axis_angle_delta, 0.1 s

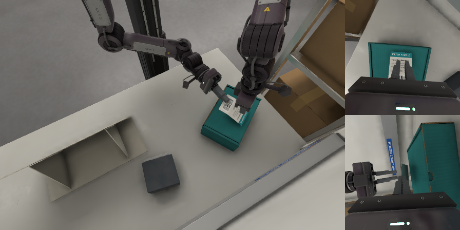R 495 -31 141, 98 -3 -17, -17 1 -99, 0. L 572 -19 163, 13 5 -99, 33 -94 0, 12. Base. Camera 665 -385 734, -38 23 -90, 62 79 -6

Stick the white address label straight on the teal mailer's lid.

right position: 0.1 -0.2 -0.1; rotation: 0.77 0.33 -0.54 0.1; gripper: 0.0
left position: 0.0 -0.1 -0.1; rotation: 0.93 0.37 -0.08 0.1
base: 0.0 0.0 0.0
